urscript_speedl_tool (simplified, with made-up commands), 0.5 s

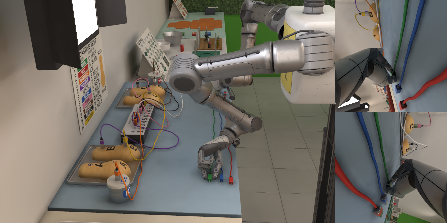R 204 788 1993, 10 57 82, -99 0 12, 2, tips 16 38 135, 17 64 136, 7 47 79, -11 44 71. L 113 788 1187, -9 56 -82, 99 0 -10, 3, tips 16 -37 135, 17 -65 137, 7 -47 80, -11 -43 71. Base. Camera 801, -2 41 91, 100 5 0

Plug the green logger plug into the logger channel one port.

right: speedl(in_tool([-0.002, -0.001, -0.004, 0.00, 0.00, 0.00]), a=5)
right: rq_move(255)
right: set_thumb([0.000, -0.001, 0.001])
right: set_index([0.000, 0.001, 0.001])
right: set_middle([0.000, 0.000, -0.009])
right: set_ring([0.000, 0.000, -0.008])
left: speedl(in_tool([-0.001, 0.001, -0.002, 0.00, 0.00, 0.00]), a=5)
left: rq_move(255)
left: set_thumb([0.005, -0.040, -0.018])
left: set_index([0.009, 0.041, -0.020])
left: set_middle([0.000, 0.000, -0.010])
left: set_ring([0.000, 0.000, -0.005])
set_base([0.000, 0.000, 0.000])
